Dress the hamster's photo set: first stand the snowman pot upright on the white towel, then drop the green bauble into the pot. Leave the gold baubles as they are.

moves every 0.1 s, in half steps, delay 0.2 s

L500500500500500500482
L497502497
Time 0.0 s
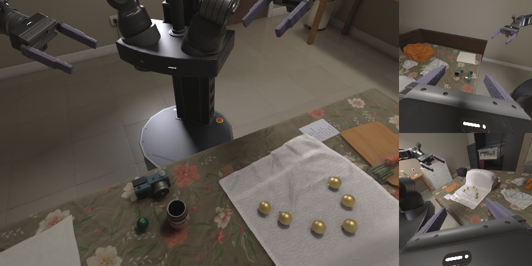C548 R423581391589541481478504403110e363528485 L539571405430544444444513582110e553534519

L492508492
R499498502 L484522482501500498500
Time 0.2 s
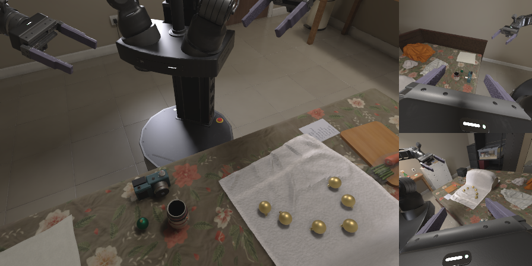C548 R423581391589541481478504403110e363528485 L539571404430544444444513582110e553534519

L474536469503498497500
L464550457509494495500
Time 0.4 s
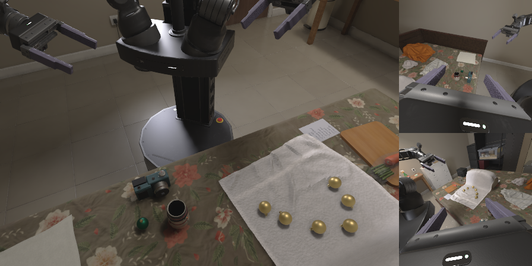C548 R423581391589541481478504403110e363528485 L537573402430545445444513582100e554534518

R500500500 L455562448514490488500
L451572442520488484500e506452440
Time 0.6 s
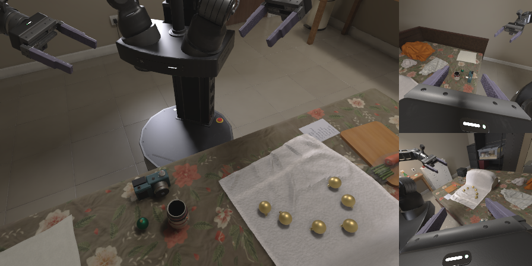C548 R423581391589542481478504403110e363528485 L532580396432549445442511581092e555531514

L449578440522486483500e505444422
L449580440523486481500e497438405
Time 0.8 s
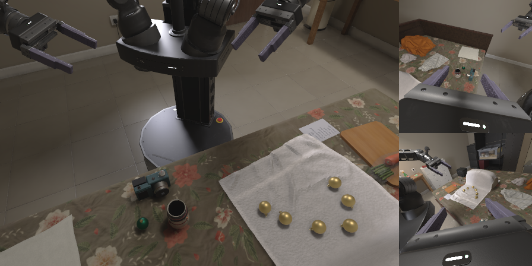C548 R423581391589541481478504403110e363528485 L528586391436555446440509580092e556526508

L451578440524484480500e486436390
L451578440524484480500e476440377
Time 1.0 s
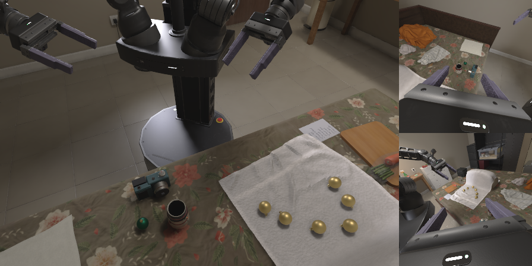C548 R423581391589542481478504403110e363528485 L522595384443564448437506577092e556519497

L452580443523484481500
L452580443523484481500
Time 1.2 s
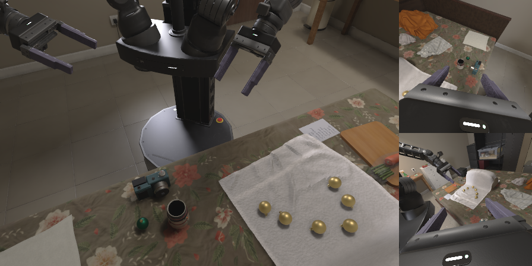C548 R423581391589542481478504403110e363528485 L517604378451573452433504574092e554512484

L454580444524484480500
L452580445523484481500
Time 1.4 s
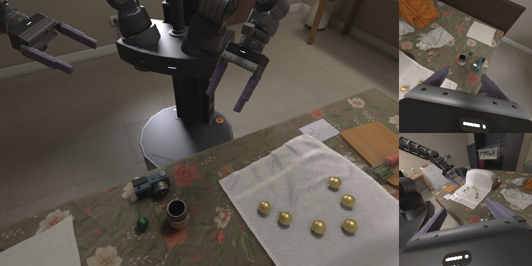C548 R423581391589542481478504403110e363528485 L512613371459580456429502570092e549507468

L451580447523484481500
L453582447521486485500
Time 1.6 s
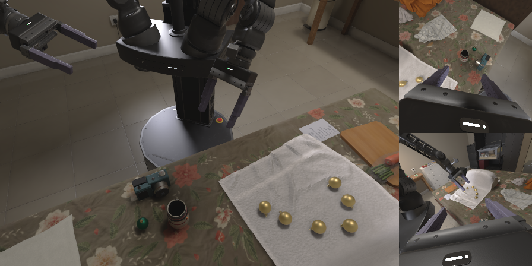C548 R423581391589542481478504403110e363528485 L506622365467587462425501566092e541506452

L453582446516490487500
L453582446510494491500
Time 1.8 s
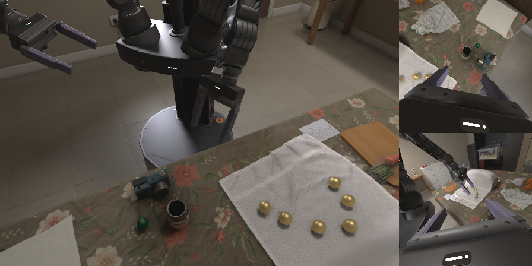C548 R423581391589542481478504403110e363528485 L500634358476592470421499562092e532508438

L453582447504496495500
L456582449
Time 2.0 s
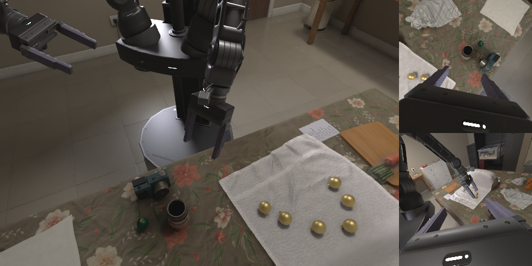C548 R423581391589542481478504403110e363528485 L496640353478594473421500561092e523512426

L457582452
L462578456
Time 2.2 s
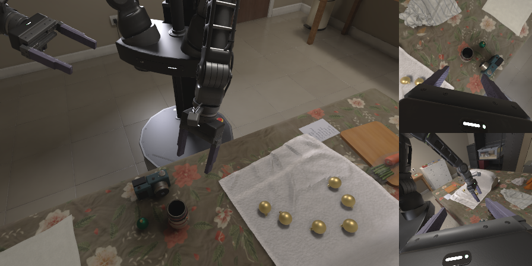C548 R423581391589542481478504403110e363528485 L490652346480594473420500560092e518519416

L470572463
L479562474
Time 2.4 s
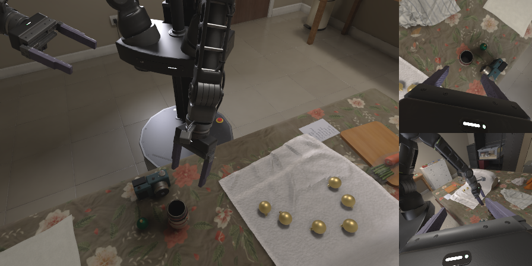C548 R423581391589542481478504403110e363528485 L487659343480594473420500560092e514526409

L484550480
L490534487
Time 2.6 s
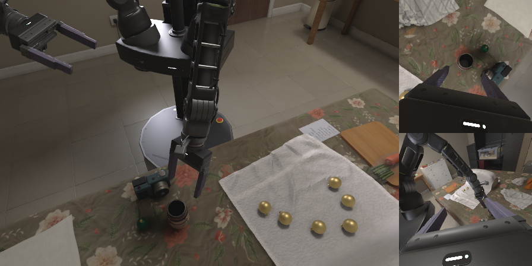C548 R423581391589542481478504403110e363528485 L484666339480594473420500560092e512532404

L494522493
L499510497
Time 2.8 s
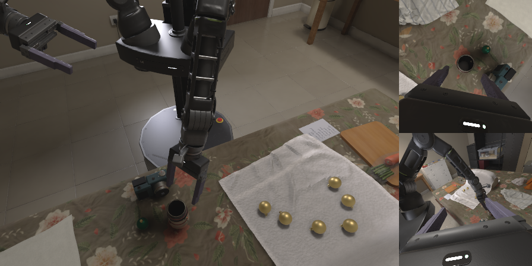C548 R423581391589541481478504403110e363528485 L483670338480594473420500560092e511536402

hold
hold
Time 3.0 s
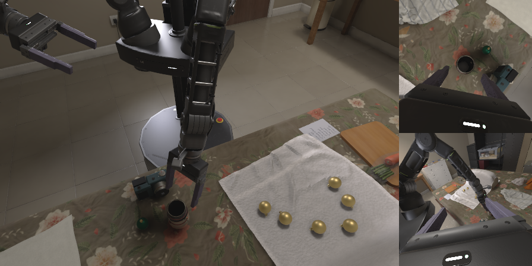C548 R423581391589541481478504403110e363528485 L482672337479594473420500560092e511537401

L500498500
hold
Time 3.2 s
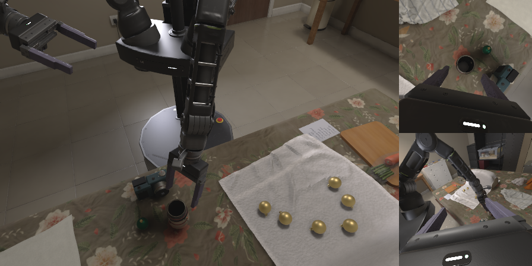C548 R423581391589541481478504403110e363528485 L483672337479594472420500560092e511537401

L500500500
L500506500
L499516497
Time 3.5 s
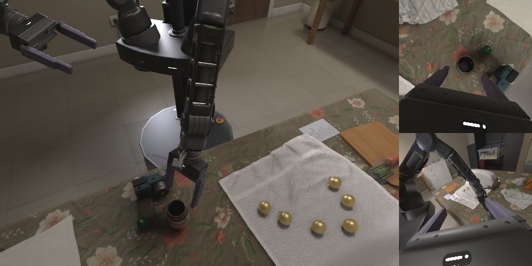C548 R423581391589541481478504403110e363528485 L482672337479594472420500560092e511538401

L495530491
L493544486
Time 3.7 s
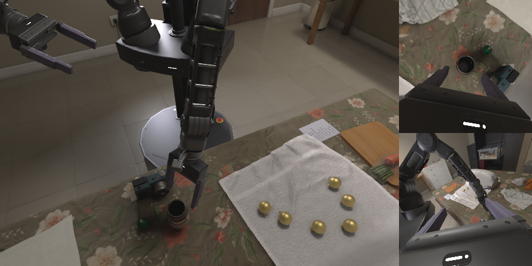C548 R423581391589541481478504403110e363528485 L482675336479594472420500560092e511539400

L489554485
L489558485500498500500
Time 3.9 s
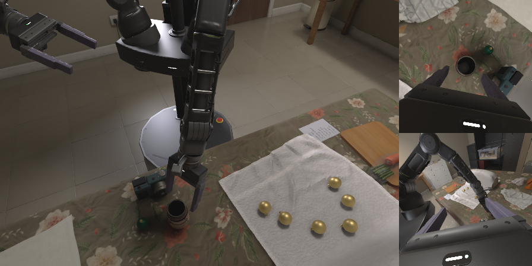C548 R423581391589541481478504403110e363528485 L481680335479594473420500560092e510544398

L489554485
L490546487
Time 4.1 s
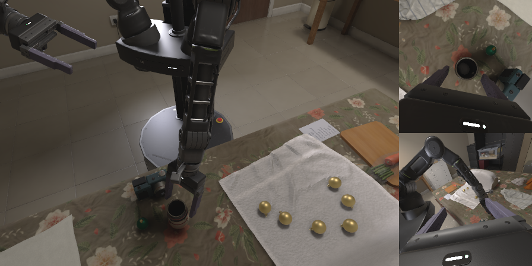C548 R423581391589541481478504403110e363528485 L480687333480594473420500559092e509550395

L493536491
L494526493
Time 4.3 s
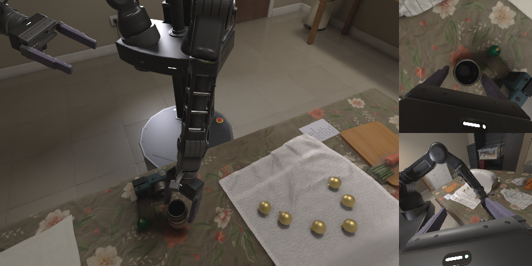C548 R423581391589541481478504403110e363528485 L479692331480594473420500559092e507555393

L495516496
L497508497
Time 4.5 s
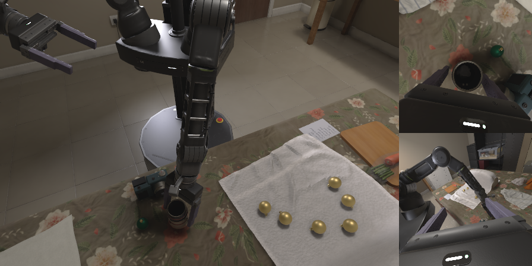C548 R423581391589541481478504403110e363528485 L478694331480594473420500559092e507559392

hold
hold
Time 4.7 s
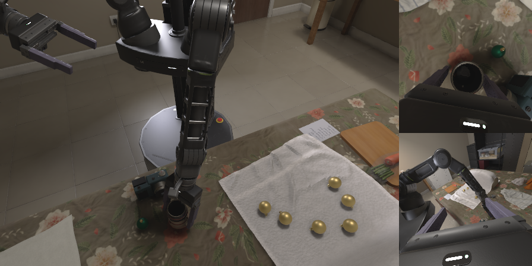C548 R423581391589541481478504403110e363528485 L478696330480594473420500559092e506560392

L501498503
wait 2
L501496503
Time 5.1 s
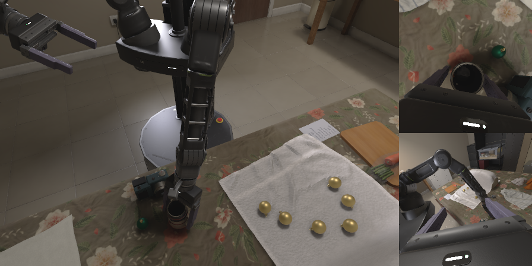C548 R423581391589541481478504403110e363528485 L478696330480594473420500559092e506560392

hold
hold
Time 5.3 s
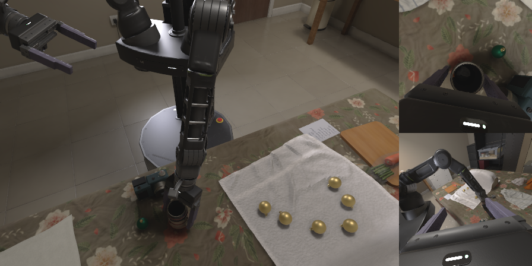C548 R423581391589541481478504403110e363528485 L478696330480594473419500559092e506560392

hold
L502498501500500500495
hold
L502498501500500500495
hold
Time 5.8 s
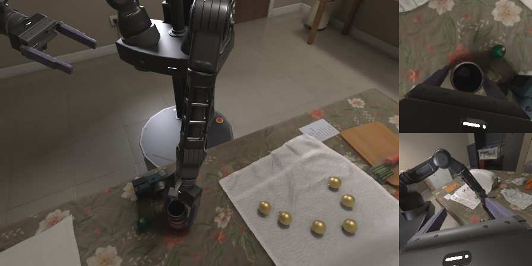C548 R423581391589541481478504403110e363528485 L478695330480594473420500559092e506560392

L499500502500500500495
L499500502500500500495
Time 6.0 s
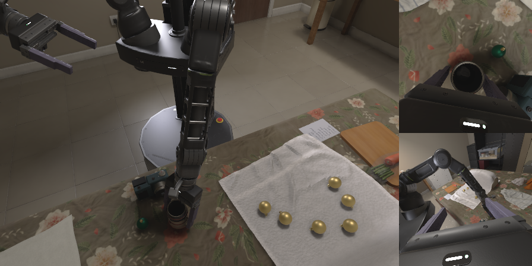C548 R423581391589541481478504403110e363528485 L478695330480594473420500559087e506560392

hold
hold
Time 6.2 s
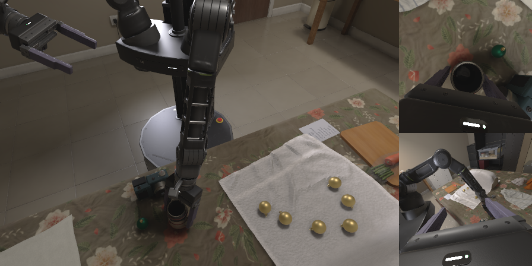C548 R423581391589541481478504403110e363528485 L478696331480594473420500559086e506560392

L500498500497500501495
hold
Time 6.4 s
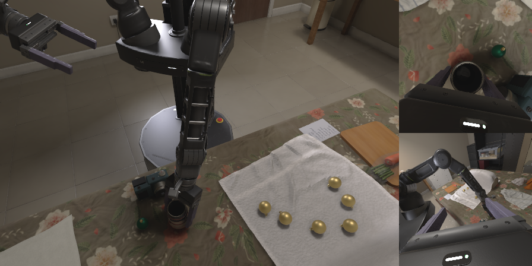C548 R423581391589541481478504403110e363528485 L478696331480594473419500559082e506560392

L502498501500500500495
hold
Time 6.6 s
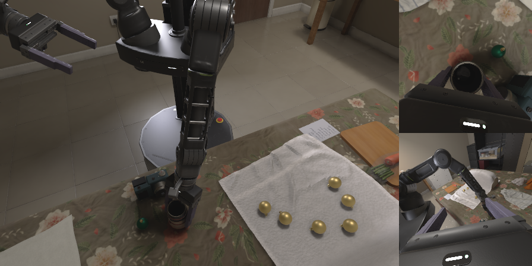C548 R423581391589541481478504403110e363528485 L478695330479594472420500559077e507560392

L501498503500500500495
hold
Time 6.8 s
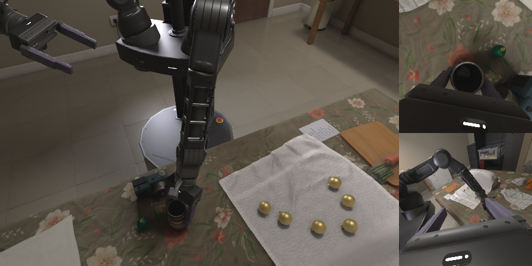C548 R423581391589541481478504403110e363528485 L478695330480594472420500559072e507560392

L500498500500500500495
hold
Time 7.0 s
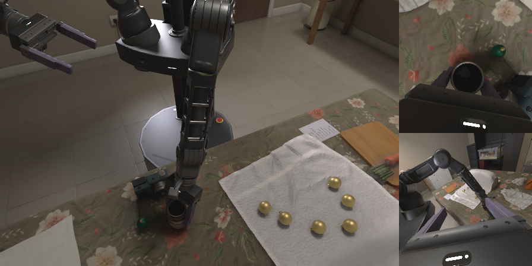C548 R423581391589541481478504403110e363528485 L478695331480594472419500559069e507560392

L500498500500500500495
L502498501500500500504
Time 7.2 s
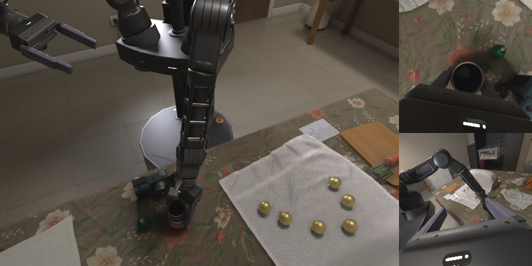C548 R423581391589541481478504403110e363528485 L478695330480594472419500559069e507560392

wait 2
L499496502
L501490503
L501478503
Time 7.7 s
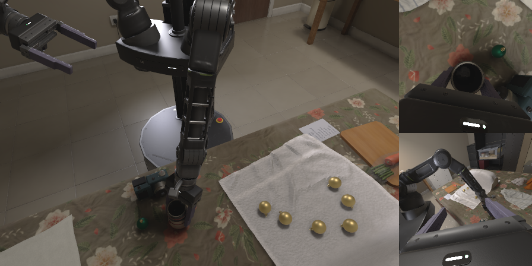C548 R423581391589541481478504403110e363528485 L478695330480594472420500559069e506560392

L503458503
L508440508
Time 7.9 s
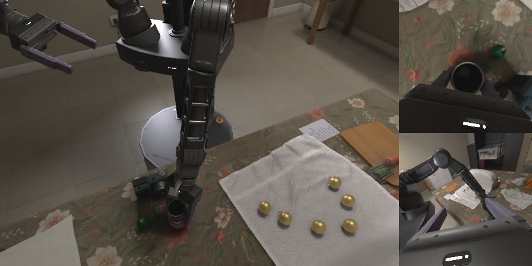C548 R423581391589541481478504403110e363528485 L478694331480594472419500559069e507558393

L520424515500498500500
L534416523500494500500
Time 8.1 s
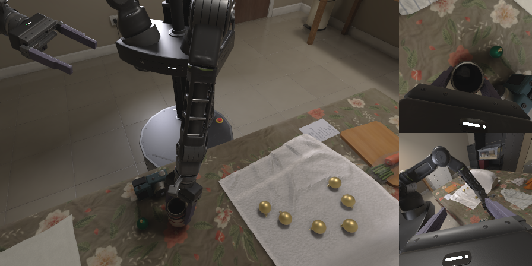C548 R423581391589541481478504403110e363528485 L478689331480594472419500559069e507552394

L554424531500490500500
L575440538502488501500
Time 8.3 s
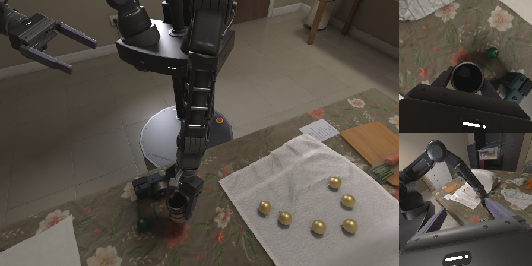C548 R423581391589541481478504403110e363528485 L481681333480594472419500558069e509543398

L588462544502486501500
L595480547500484500500
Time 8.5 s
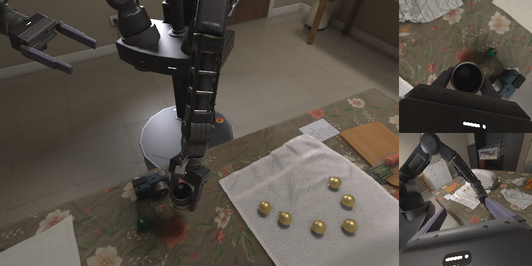C548 R423581391589541481478504403110e363528485 L488673336481594471416500555069e515536402

L597494548500484500500
L597500548500484500500
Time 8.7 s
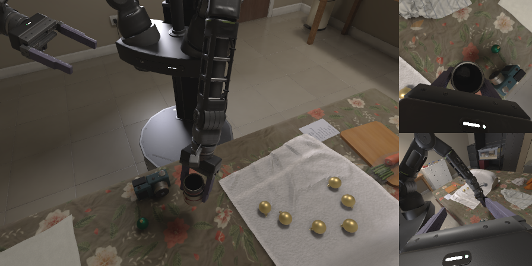C548 R423581391589541481478504403110e363528485 L498669341483594470413500550069e522532405

L597504548500484500500
L597508548500486500500
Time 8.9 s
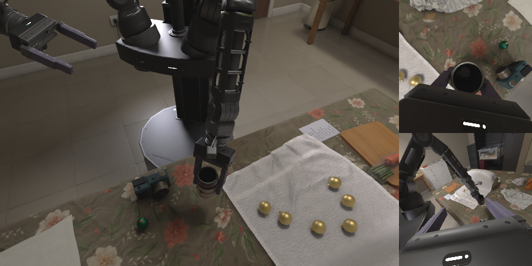C548 R423581391589541481478504403110e363528485 L508669346485594469410500544069e530531408

L595516547502486501500
L592526545502486501500
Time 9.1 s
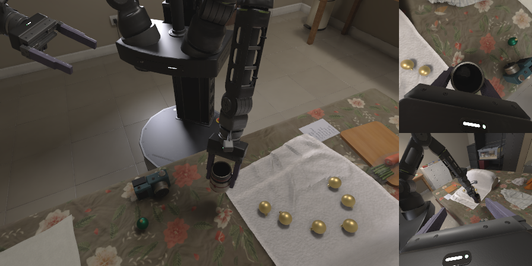C548 R423581391589541481478504403110e363528485 L519670351486594468408500539069e539530411

L581540541500488500500
L564554534498490499500
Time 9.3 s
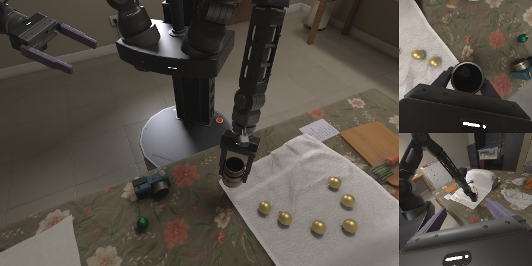C548 R423581391589541481478504403110e363528485 L530672356488594468406500534069e547532414

L543560522
L523560512500498500500e530554486
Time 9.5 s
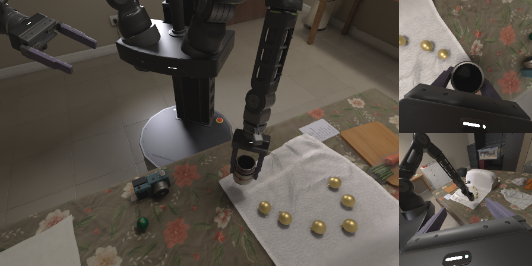C548 R423581391589541481478504403110e363528485 L539680361490594467404500529069e555537415

L510550507
L503540503
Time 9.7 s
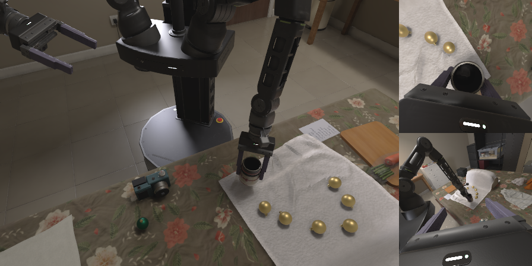C548 R423581391589542481478504403110e363528485 L542685362490594467404500528069e559544414

L501526503
L499514502
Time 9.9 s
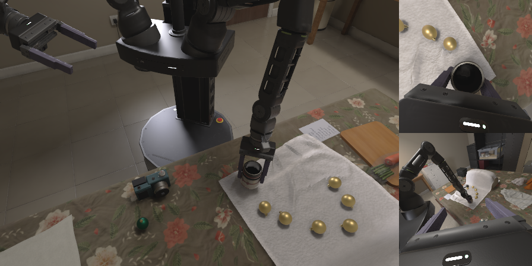C548 R423581391589542481478504403110e363528485 L543690363490594467404500528069e560548412

L499508502
L499508502
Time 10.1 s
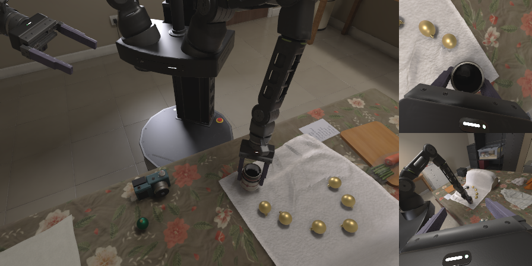C548 R423581391589542481478504403110e363528485 L543693363490594467404500528069e561550412

hold
hold
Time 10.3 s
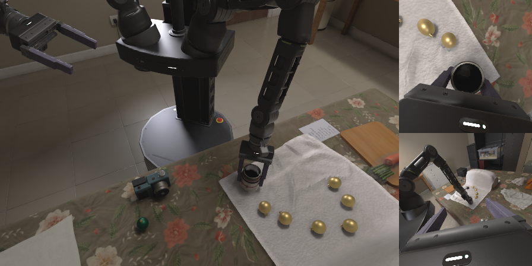C548 R423581391589541481478504403110e363528485 L543694363490594467404500528069e561551412

hold
L500502500500498500523
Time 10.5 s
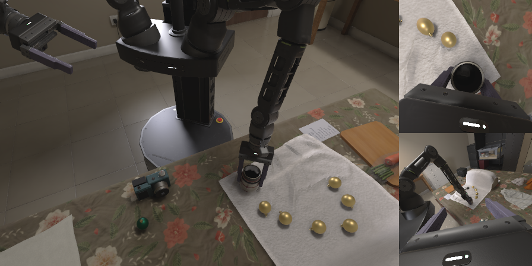C548 R423581391589541481478504403110e363528485 L543695363490594467404500528069e561551412

hold
L502500501500500500500
hold
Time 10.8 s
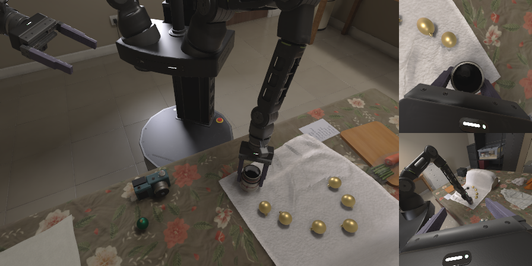C548 R423581391589541481478504403110e363528485 L543695363490594467404500528070e561551411

L499500502
hold
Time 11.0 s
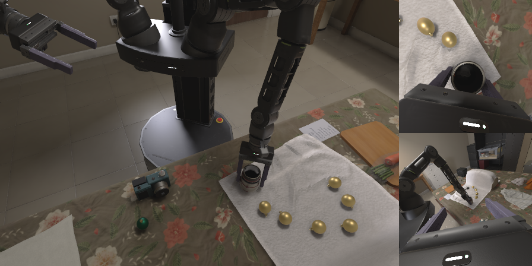C548 R423581391589541481478504403110e363528485 L543695363490594467404500528084e561551411

hold
hold
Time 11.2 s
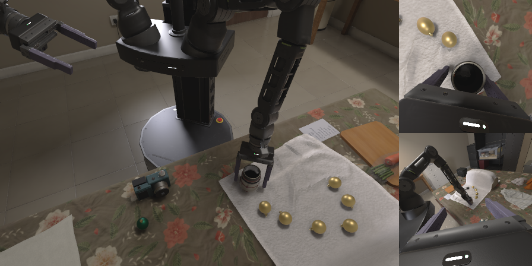C548 R423581391589541481478504403110e363528485 L543695363490594467404500528092e561551411

hold
L501490503
L500478504
L501460507
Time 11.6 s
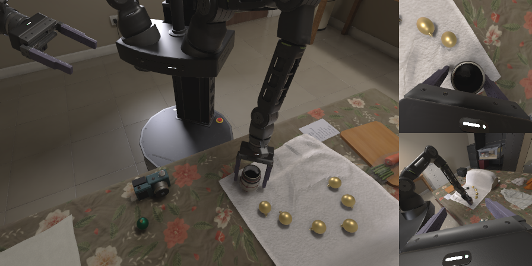C548 R423581391589541481478504403110e363528485 L543695363490594467404500528092e561551412

L502442512
L499422513
